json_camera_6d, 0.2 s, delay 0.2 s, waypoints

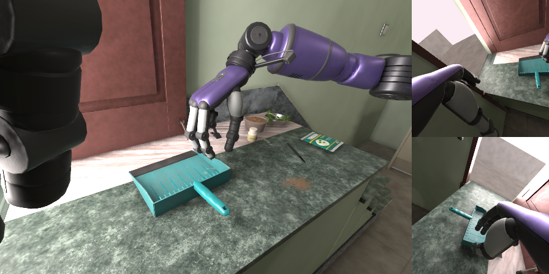R 39 31 584, 5 95 31, -88 19 -44, 45, tips 26 46 218, 42 118 219, 11 118 220, -18 70 115, -37 68 104. L 16 30 58, -3 89 46, 97 13 -19, 168, tips 26 19 216, 37 -182 218, 7 -183 219, -22 -184 213, -49 -181 180. Camera 397, 3 -88 -47
{"right": {"position": [0.039, 0.031, 0.584], "rotation": [0.474, 0.251, -0.844, -0.879, 0.186, -0.439], "gripper": 0.045, "thumb": [0.026, 0.046, 0.218], "index": [0.042, 0.118, 0.219], "middle": [0.011, 0.118, 0.220], "ring": [-0.018, 0.070, 0.115], "little": [-0.037, 0.068, 0.104]}, "left": {"position": [0.016, 0.030, 0.058], "rotation": [0.227, -0.446, 0.866, 0.973, 0.131, -0.188], "gripper": 0.168, "thumb": [0.026, 0.019, 0.216], "index": [0.037, -0.182, 0.218], "middle": [0.007, -0.183, 0.219], "ring": [-0.022, -0.184, 0.213], "little": [-0.049, -0.181, 0.180]}}

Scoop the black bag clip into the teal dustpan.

{"right": {"position": [0.031, 0.035, 0.565], "rotation": [0.214, 0.321, -0.923, -0.975, 0.006, -0.224], "gripper": 0.045, "thumb": [0.026, 0.046, 0.218], "index": [0.042, 0.117, 0.219], "middle": [0.011, 0.118, 0.220], "ring": [-0.018, 0.071, 0.116], "little": [-0.037, 0.068, 0.103]}, "left": {"position": [0.016, 0.029, 0.058], "rotation": [0.227, -0.447, 0.865, 0.973, 0.133, -0.186], "gripper": 0.168, "thumb": [0.026, 0.019, 0.216], "index": [0.037, -0.182, 0.218], "middle": [0.007, -0.183, 0.219], "ring": [-0.022, -0.184, 0.213], "little": [-0.049, -0.181, 0.180]}}
